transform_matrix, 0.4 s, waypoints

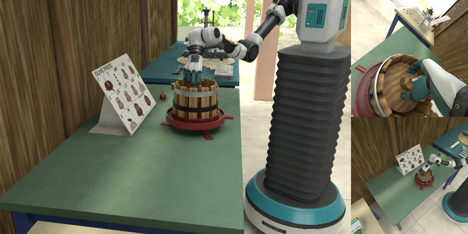R 642 -279 176, 2 -2 -100, 88 48 1, 58, tips 15 10 124, 23 83 126, 7 83 126, -10 40 66, -21 39 59. Base. Camera 1734 495 560, -72 -59 -36, -63 78 0
matrix: -0.481 0.876 0.016 0.642 0.876 0.481 -0.017 -0.279 -0.023 0.006 -1.000 0.176; gripper: 0.058; thumb: 0.015 0.010 0.124; index: 0.023 0.083 0.126; middle: 0.007 0.083 0.126; ring: -0.010 0.040 0.066; little: -0.021 0.039 0.059
base: 0.000 0.000 0.000

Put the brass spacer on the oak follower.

matrix: -0.481 0.877 0.017 0.642 0.876 0.481 -0.017 -0.280 -0.023 0.007 -1.000 0.236; little: -0.021 0.040 0.059
